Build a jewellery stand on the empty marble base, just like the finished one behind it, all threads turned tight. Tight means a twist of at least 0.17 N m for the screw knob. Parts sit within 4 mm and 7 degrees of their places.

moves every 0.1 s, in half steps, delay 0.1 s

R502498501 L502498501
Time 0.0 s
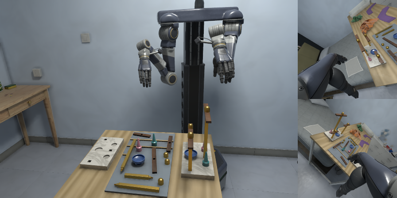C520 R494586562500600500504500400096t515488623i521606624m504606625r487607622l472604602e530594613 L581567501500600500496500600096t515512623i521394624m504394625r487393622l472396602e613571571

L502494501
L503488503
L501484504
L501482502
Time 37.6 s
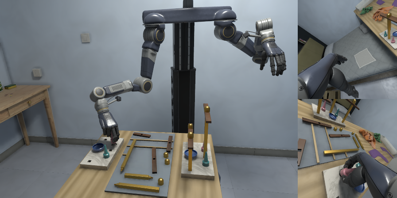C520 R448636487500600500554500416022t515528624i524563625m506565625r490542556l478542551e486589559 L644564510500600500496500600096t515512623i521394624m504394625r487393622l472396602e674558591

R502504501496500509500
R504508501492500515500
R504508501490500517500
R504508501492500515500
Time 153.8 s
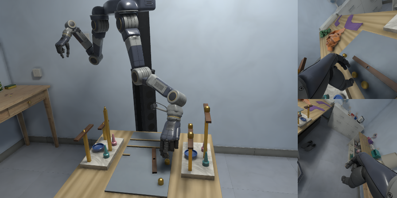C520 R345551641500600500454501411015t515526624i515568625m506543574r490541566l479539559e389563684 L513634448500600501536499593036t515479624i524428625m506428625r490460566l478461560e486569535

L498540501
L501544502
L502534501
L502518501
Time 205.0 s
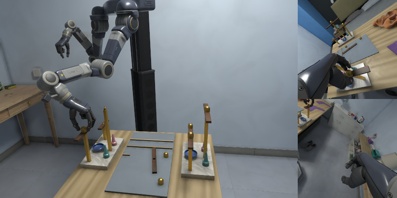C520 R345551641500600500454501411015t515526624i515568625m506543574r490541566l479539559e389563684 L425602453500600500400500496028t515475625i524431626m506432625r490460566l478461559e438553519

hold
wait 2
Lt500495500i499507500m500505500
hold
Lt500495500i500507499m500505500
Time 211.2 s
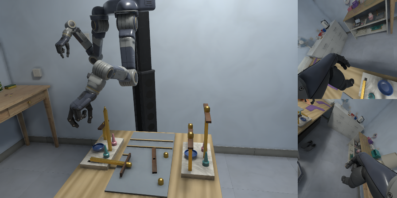C520 R345551641500600500454501411015t515526624i515568625m506543574r490541566l479539559e389563684 L425596453500600500584500554039t515480625i523426626m506427625r490460566l478461559e468570534

L503490512500504500500t500499500i500501500m500501500
L505478526500508500500
L509460547500514500500
L512442565500520500500
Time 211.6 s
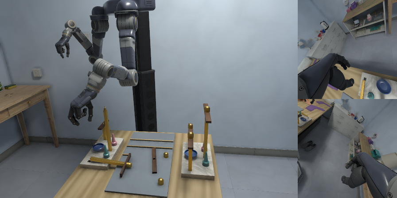C520 R345551641500600500454501411015t515526624i515568625m506543574r490541566l479539559e389563684 L426594456500600500585500552037t515480625i523427625m506427625r490460566l478461559e469571535

L515432577500524500500
L517428583502526499500
L517428583502526499500
L514430581502524499500
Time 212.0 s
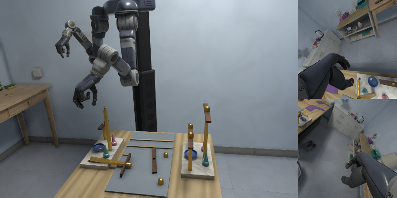C520 R345551641500600500454501411015t515526624i515568625m506543574r490541566l479539559e389563684 L429579472500600499593500537037t515479625i523427625m506428625r490460566l478461559e470572538

L513440569502520499500
L511450555502518499500
L509454549502516501500e533492478
L510450551502516501500e574484469
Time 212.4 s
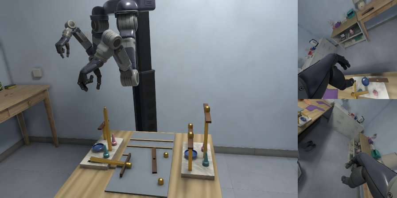C520 R345551641501600500454501411015t515526624i515568625m506543574r490541566l479539559e389563684 L431566487501600499598500521037t515479625i523427625m506428625r490460566l478461559e470572537

L514448558502518499500e591472462
L514452558502518499500e580470465
L510466545502514499500e553476473
L506480528502508499500e529484484
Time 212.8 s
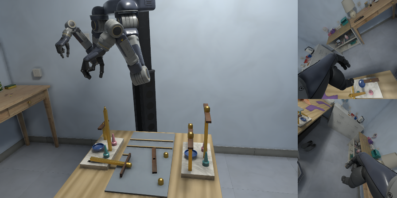C520 R345551641500600500454501411015t515526624i515568625m506543574r490541566l479539559e389563684 L434554500501600499600499507037t515479625i523427625m506428625r490460566l478461559e489566529

L501490512
hold
hold
hold
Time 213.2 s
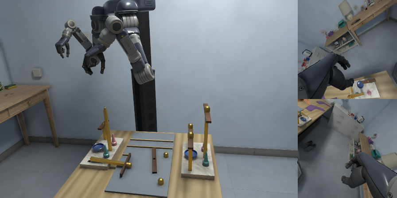C520 R344551641501600500454501411015t515526624i515568625m506543574r490541566l479539559e389563684 L434553502501600500600499505037t515479625i523427625m506428625r490460566l478461559e490565528

B500500501
B500500505
B500500512
B500500519
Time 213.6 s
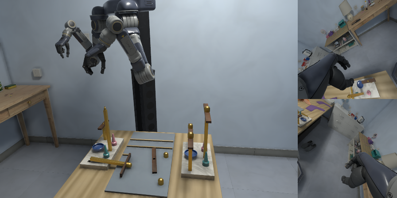C520 R344551640500600500455501411015t515526624i515568625m506543574r490541566l479539559e389563683 L435553502501600500600499506037t515479625i523427625m506428625r490460566l478461559e491565528

B500500526
B500500532
B500500538
B500500544
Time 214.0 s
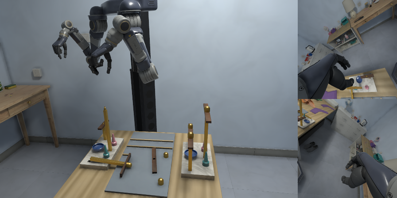C520 R343551629500600500463501407015t515526624i515568625m506543574r490541566l479539559e382563675 L445553500501600500599499515037t515479625i523427625m506428625r490460566l478461559e500565532

B500500549
B500500554
B500500559
B500500564
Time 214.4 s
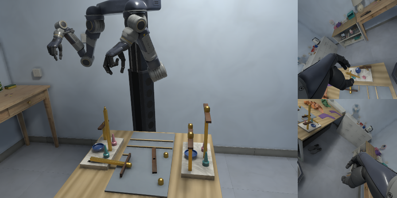C520 R342551611500600500479501402015t515526624i515568625m506543574r490541566l479539559e373563662 L464553500501600500595499530037t515479625i523427625m506428625r490460566l478461559e514565540

B500500568
B500500572
B500500575
B500500577
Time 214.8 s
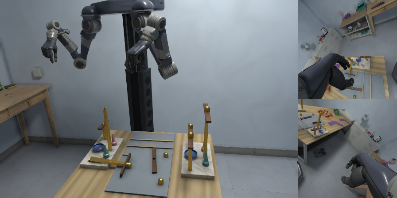C520 R346551586500600501500501400015t515526624i515568625m506543574r490541566l479539559e365563642 L489553504501600500586499550037t515479625i523427625m506428625r490460566l478461559e529565555

B500500579
B500500581
B500500582
B499500582
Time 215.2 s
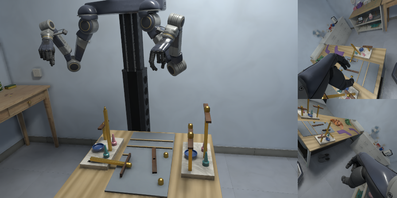C520 R357551559500600501525501403015t515526624i515568625m506543574r490541566l479539559e362563618 L516553515501600501571499570037t515479625i523427625m506428625r490460566l478461559e542565574

B499500582
B500500581
B501500580
B500500578
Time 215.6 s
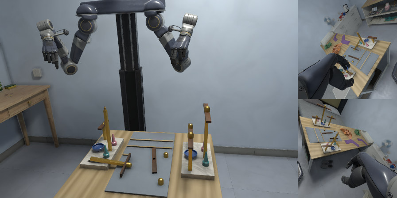C520 R373551538500600501546501411015t515526624i515568625m506543574r490541566l479539559e364563600 L537553530500600501554499584037t515479625i523427625m506428625r490460566l478461559e549565591

B500500576
B500500574
B500500571
B500500566
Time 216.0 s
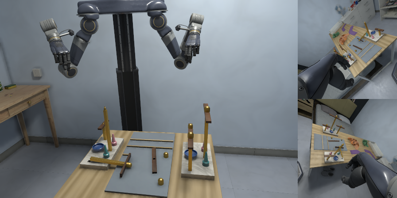C520 R394551520500600501566501425015t515526624i515568625m506543574r490541566l479539559e371563577 L556553551500600501533499595037t515479625i523427625m506428625r490460566l478461559e553565613

B500500562
B500500558
B500500553
B500500547
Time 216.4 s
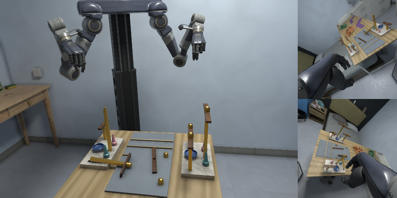C520 R414551509500600501579501439015t515526624i515568625m506543574r490541566l479539559e380563561 L567553571500600501513499599037t515479625i523427625m506428625r490460566l478461559e551565632

B500500541
B500500535
B500500529
B500500523
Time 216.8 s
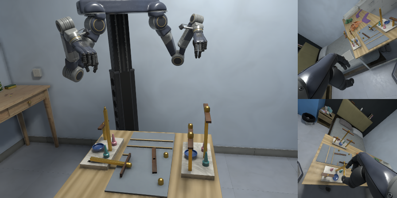C520 R430551504500600501587501451015t515526624i515568625m506543574r490541566l479539559e390563550 L572553587500600501499499600037t515479625i523427625m506428625r490460566l478461559e548565646

B500500517
B500500510
hold
hold
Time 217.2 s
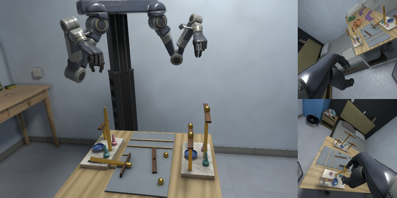C520 R435551503500600500589501455015t515526624i515568625m506543574r490541566l479539559e392563547 L573553592500600501495499600037t515479625i523427625m506428625r490460566l478461559e547565649

hold
Rt500498500i500502501m500500501
Rt500490501i500512502m499501512
Rt500477502i503523502m498516536
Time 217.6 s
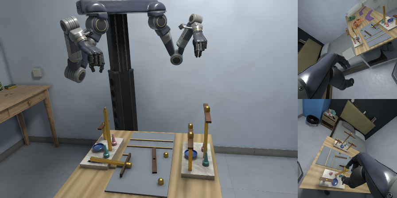C520 R435551503500600500589501455017t514525625i515570626m506543575r490541566l479539559e392563547 L573553592500600501495499600037t515479625i523427625m506428625r490460566l478461559e547565649

Rt501469500i506530499m498547547
Rt501473497i505522497m499558535
Ri506513497m502541513
Rm502522500
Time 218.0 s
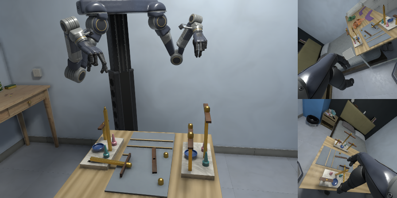C520 R435551503500600500589501455090t515492624i521600626m504593626r490541566l479539559e392563547 L573553592500600501495499600037t515479625i523427625m506428625r490460566l478461559e547565649

hold
Rt500501500i500499500m501500500
R501502498500502500500t500509501i500490501m500488500
R504506491498506501500t500515501i500487500m500487500e497500505
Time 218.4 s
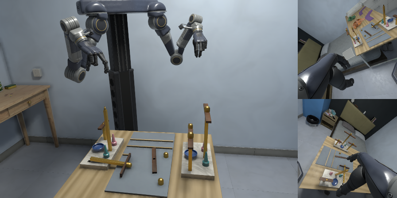C520 R435551503500600500589501454096t515489623i524603625m506603625r490541566l479539559e392563547 L573553592500600501495499600037t515479625i523427625m506428625r490460566l478461559e547565649

R509514479496514501500t500514501i500488500m500488500e491498511
R514524467495524504500t500512500i500489500m500488500e485496513
R517530456493530504500t500513500i500488500m500488500e492500510
R520532451491532505500t500513500i500489500m500488500
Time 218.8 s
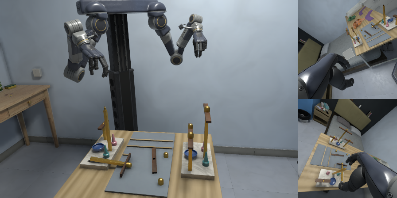C520 R438555496497600498582501443064t515507625i524586626m506586625r490541566l479539559e390563549 L573553592500600501495499600037t515479625i523427625m506428625r490460566l478461559e547565649

R521534449491534505500t500511500i500488500m500488500
R522536446491534507500t500509500i500488500m500488500
R522536446493534506500t500508500i500495500m500495500
R522534446493534506500t500503500i500496500m500496500
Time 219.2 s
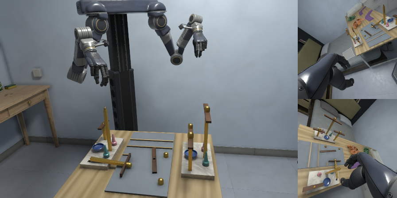C520 R442563484492599494565501424035t515521625i524571626m506571625r490541566l479539559e394565549 L573553592500600501495499600037t515479625i523427625m506428625r490460566l478461559e547565649

R522534446494534508500t500503500
R522536446494534508500t500503499i500496499m500497499
R522536446494536508500t500501500i500499500m500499500
R524536446494536508500t500501500
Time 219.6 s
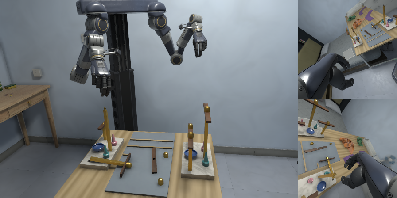C520 R447571472484599494543501410027t515525624i524567625m506568625r490541566l479539559e398565544 L573553592500600501495499600037t515479625i523427625m506428625r490460566l478461559e547565649

R524534446494534508500
R522534446496534507500
R522538446496534509500
R522544446496534509500
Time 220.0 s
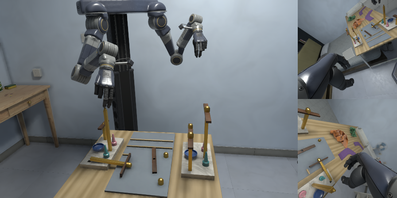C520 R452581458475597497514501401028t515525624i524568626m506568625r490541566l479539559e406561532 L573553592500600501495499600037t515479625i523427625m506428625r490460566l478461559e547565649

R522558450498532507500
R517576458500530506500
R511590472500526506500
R506596486499518504500e528500494
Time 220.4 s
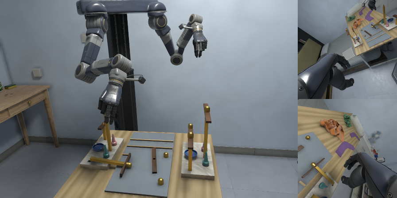C520 R456597448469595503491501400028t515525624i524568626m506568625r490541566l479539559e416559525 L573553592500600501495499600037t515479625i523427625m506428625r490460566l478461559e547565649

R503600495499512502500e521504500
R500600500499510502500e524506504
R499598502501508502500e526504503
R498590501500506500500e529500498
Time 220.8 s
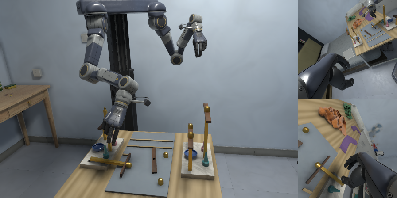C520 R456619447467594506483500401028t515525624i524568626m506568625r490541566l479539559e421560525 L573553592500600501495499600037t515479625i523427625m506428625r490460566l478461559e547565649

R498570501498504501500e524498497
R499544502
R499520502
R499506502
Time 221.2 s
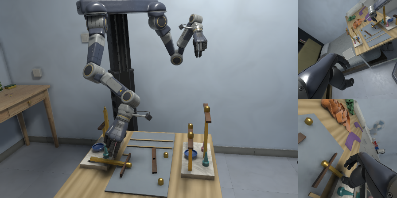C520 R456630447467594506481500402028t515525624i524568626m506568625r490541566l479539559e425560525 L573553592500600501495499600037t515479625i523427625m506428625r490460566l478461559e547565649

hold
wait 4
R501498502
hold
hold
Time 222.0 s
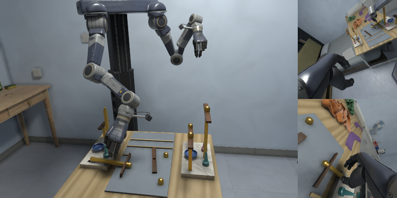C520 R457631447467594506481500402028t515525624i524568626m506568625r490541566l479539559e425560525 L573553592500600501495499600037t515479625i523427625m506428625r490460566l478461559e547565649

hold
R498506501
R499518502
R501532502
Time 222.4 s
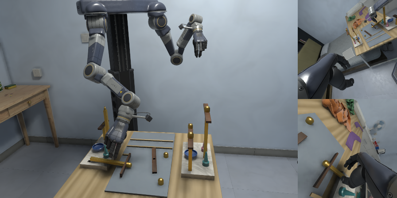C520 R456633447467594506481500402028t515525624i524568626m506568625r490541566l479539559e426559525 L573553592500600501495499600037t515479625i523427625m506428625r490460566l478461559e547565649

R501542502
R498540501
R498530501
R499520502
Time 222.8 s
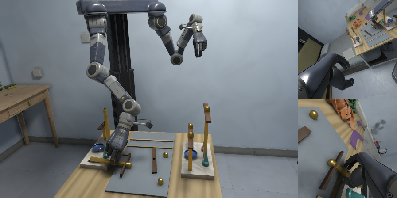C520 R457641447467594506481500402028t515525624i524568626m506568625r490541566l479539559e430559524 L573553592500600501495499600037t515479625i523427625m506428625r490460566l478461559e547565649

R499512502
hold
hold
hold
R499500502t500505500i500494500m500495500
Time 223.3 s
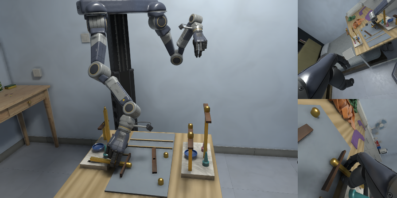C520 R457643447467594506481500402028t515525624i524568626m506568625r490541566l479539559e432558524 L573553592500600501495499600037t515479625i523427625m506428625r490460566l478461559e547565649

hold
R499500502t500505500i500494500m500495500
Rt500504500i500494500m500495500
Rt499504500i500494500m500495500
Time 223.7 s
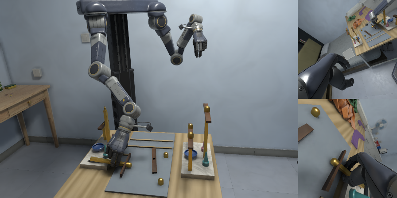C520 R457643447467594506481500402015t516531624i524561626m506562625r490541566l479539559e432558524 L573553592500600501495499600037t515479625i523427625m506428625r490460566l478461559e547565649

Rt499504500i500499500m500495500
Rt500501499i500498499m500499499
Rt501507498i499495498m500497498
Rt502513496i498492498m500494497r500500497l500500498
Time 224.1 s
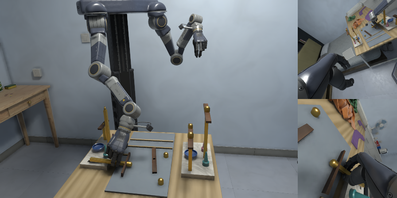C520 R457643447467594506481500402011t515533624i524558625m506560625r490541566l479539559e432558524 L573553592500600501495499600037t515479625i523427625m506428625r490460566l478461559e547565649

Rt502517494i498491497m500492496
R498492501r500500497l501500497
R498484501i499491497m499492497r500500497
R499478502l501501498
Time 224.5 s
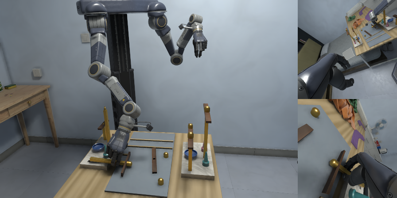C520 R457642447467594506481500402009t515534624i524557626m506559625r490540562l479539556e431558524 L573553592500600501495499600037t515479625i523427625m506428625r490460566l478461559e547565649

R499474502r500500497l500500498
R498476501
R498480501r499500497l500500498
hold
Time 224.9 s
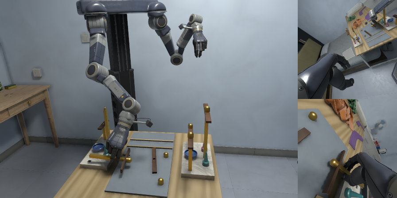C520 R457638447467594506481500402009t515534624i524557626m506559625r491540559l479539554e429559525 L573553592500600501495499600037t515479625i523427625m506428625r490460566l478461559e547565649

hold
Rr500501499l500501498
R498496501
hold
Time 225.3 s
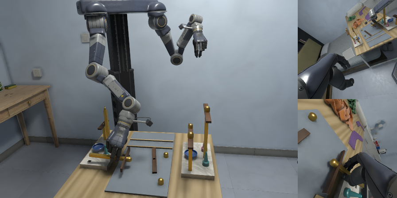C520 R457637447467594506481500402009t515534624i524557626m506559625r490541557l478540552e428559525 L573553592500600501495499600037t515479625i523427625m506428625r490460566l478461559e547565649

Rr500501499l500501499
R499496502
R499486502
R499470502501500498500r500501499
R498442501500500492500
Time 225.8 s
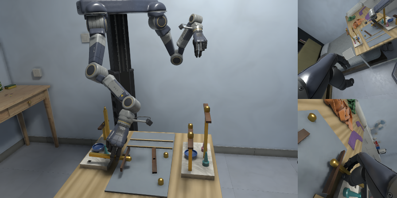C520 R457635447467594506481500402009t515534624i524557626m506559625r490542556l478541551e427560525 L573553592500600501495499600037t515479625i523427625m506428625r490460566l478461559e547565649

R496418501499502488500e458504507
R495404504498502486500e458502507
R495398504498500486500
R490396503497500482500
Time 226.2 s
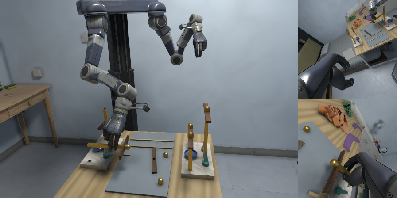C520 R457617448476597505480500402009t515534624i524557626m506559625r490543556l478541551e418561528 L573553592500600501495499600037t515479625i523427625m506428625r490460566l478461559e547565649

R487402504496502476500
R478424504496502470500
R472448506495502466500
R467472507494502464500e471518543
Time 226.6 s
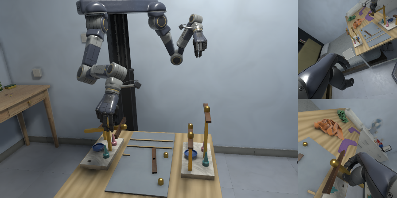C520 R454598448496600502480501402009t515534624i524557626m506559625r490543556l478541551e411564534 L573553592500600501495499600037t515479625i523427625m506428625r490460566l478461559e547565649

R465490508494500464500
R465498508495500466500
R465500508495502466500
R465500508494502464500
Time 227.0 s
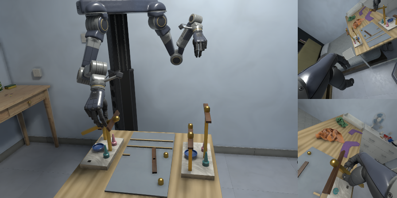C520 R447596449523597497479502402009t515534624i524557626m506559625r490543556l478541551e408569546 L573553592500600501495499600037t515479625i523427625m506428625r490460566l478461559e547565649

R465502508492502465500
R465502508492502465500
R465502508494502464500
R465502508495502466500
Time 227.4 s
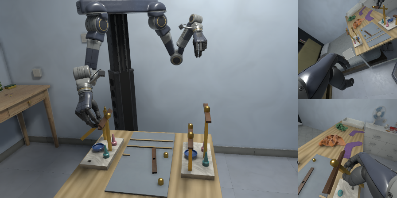C520 R442596450546589492478503402009t515534624i524557626m506559625r490543556l478541551e409571554 L573553592500600501495499600037t515479625i523427625m506428625r490460566l478461559e547565649

R467502507493502467500
R467504509492502465500t502516495i498490496m500492496
R467502507492502465500
R467502507494500464500
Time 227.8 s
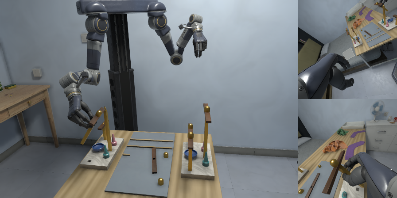C520 R435596451567573487478503403009t515534624i524557626m506559625r490543556l478541551e410573561 L573553592500600501495499600037t515479625i523427625m506428625r490460566l478461559e547565649

R469502509492500465500
R469502509492502465500
R469504509492502465500
R471512506492500465500
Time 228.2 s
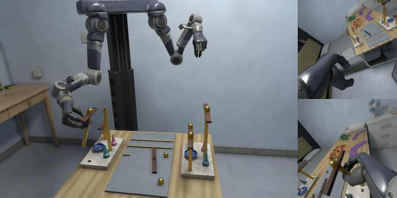C520 R428596453586548482477504403009t515533624i524557625m506558625r490543556l478541551e411573562 L573553592500600501495499600037t515479625i523427625m506428625r490460566l478461559e547565649

R472526506493500467500
R483552505495502474500
R495572504496502485500
R499560502
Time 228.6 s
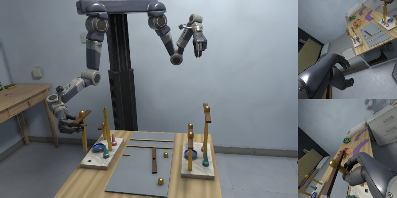C520 R423603453593529479477504403009t515533624i524557625m506558625r490543556l478541551e409573560 L573553592500600501495499600037t515479625i523427625m506428625r490460566l478461559e547565649

R501536502499500498500
R501516502
hold
hold
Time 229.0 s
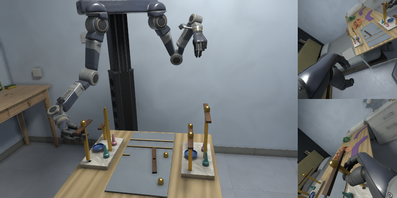C520 R423612453594526479477504403009t515533624i524556625m506558625r490543556l478541551e408572556 L573553592500600501495499600037t515479625i523427625m506428625r490460566l478461559e547565649

Rt503517495
hold
hold
R498500501
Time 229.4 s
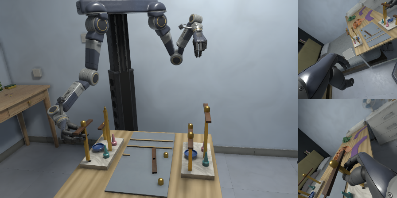C520 R423612454594526479477504403009t515533624i524557625m506558625r490543556l478541551e408572556 L573553592500600501495499600037t515479625i523427625m506428625r490460566l478461559e547565649

R500502500502500499500
R501504502504500499500e491498498
R501506502504500499500e491498498
R498506501504500499500
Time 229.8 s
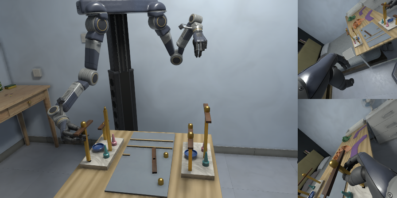C520 R424614453594526479477506403009t515533624i524557625m506558625r490543556l478541551e407571556 L573553592500600501495499600037t515479625i523427625m506428625r490460566l478461559e547565649

Rt504517494
R498500501502500499500
hold
hold
